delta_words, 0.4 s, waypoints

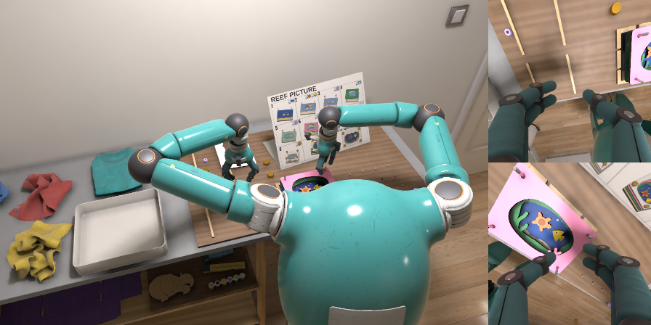R 254 1032 1011, 5 100 6, 52 -8 85, 39, tips 0 -29 146, 12 27 147, -12 27 147. L -48 989 917, 0 100 0, 100 0 -1, 38, tips 0 28 145, 12 -27 147, -12 -27 147. Base. Camera 1174, -3 71 71, 100 4 0

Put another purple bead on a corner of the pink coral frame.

R right 136 down 22 near 9 tipnear 1 ccw 9t500500500i500500500m500500500 L right 0t500500500i500500499m500500499 B500500500
